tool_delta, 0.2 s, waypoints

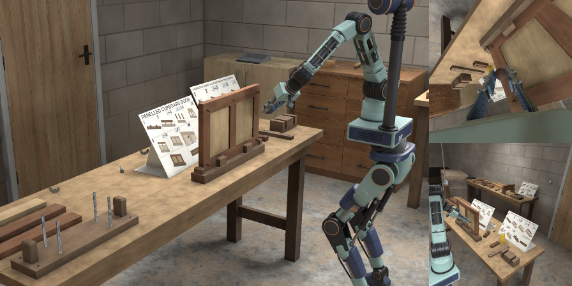R 253 663 2475, -44 68 58, -87 -15 -48, 28. Base. Camera 905, 0 32 95, 100 0 0

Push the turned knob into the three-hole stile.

R507538470491489489472 B500500500
